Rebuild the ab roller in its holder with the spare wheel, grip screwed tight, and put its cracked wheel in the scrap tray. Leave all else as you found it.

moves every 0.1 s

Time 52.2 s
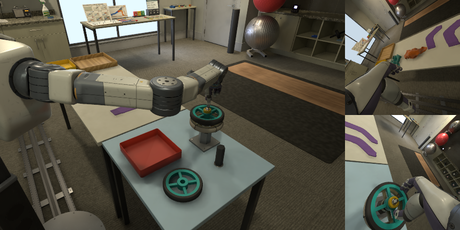C532 R539628480500600500514500599058t515511624i524583626m506583626r490540566l479539559e491573390 L279591542500600500460500408096t515512623i521394624m504394625r487393622l472396602e228591468

R500524499500498500500
R500524500e500504504
R500522500500499500500
R500517500t500506500i500494500m500494500
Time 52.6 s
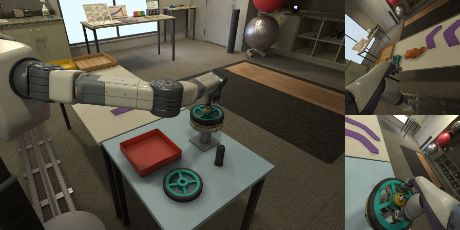C532 R539638480500600500512500599058t515511624i524583626m506583626r490540566l479539559e491575391 L279591542500600500460500408096t515512623i521394624m504394625r487393622l472396602e228591468

R500513500t500512500i500488500m500488500
R500510500i500489500
R500505500t501511498i500495499m500495498r500500499
Rt503527493i499489497m500489496r500500497l500500498
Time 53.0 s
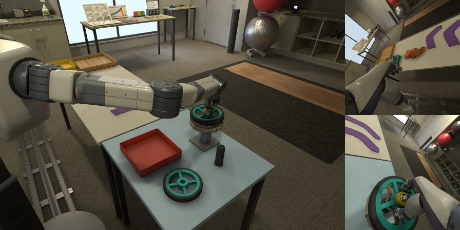C532 R539641480500600500512500599043t514517625i524575626m506574626r490540566l479539559e491577392 L279591542500600500460500408096t515512623i521394624m504394625r487393622l472396602e228591468

Rt505542485i498481495m500482493l501500497
Rt505543483i497479494m500480492r500500497
R500502500t505543483i497477494m499477492r500500497l501501498
R500496500t504540485i497478495m499479493r500500497l501501498
